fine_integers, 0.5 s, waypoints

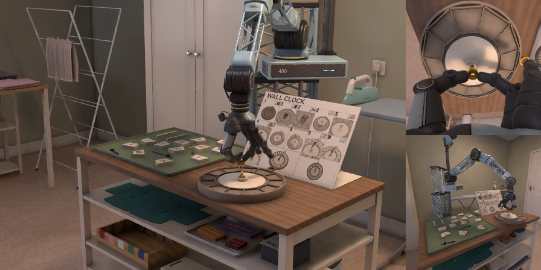R 804 -322 98, -2 3 -100, -56 83 4, 16, tips 0 -21 158, 30 111 167, 0 18 161, -30 111 168. Base. Camera 2712 -591 708, -96 7 -26, 7 100 0
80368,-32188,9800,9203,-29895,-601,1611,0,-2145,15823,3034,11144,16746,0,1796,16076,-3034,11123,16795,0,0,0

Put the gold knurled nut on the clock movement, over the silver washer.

81055,-31828,9280,9188,-29986,-560,130,0,-1903,15721,3034,11135,16754,0,1528,15937,-3034,11677,16309,1,-2,2
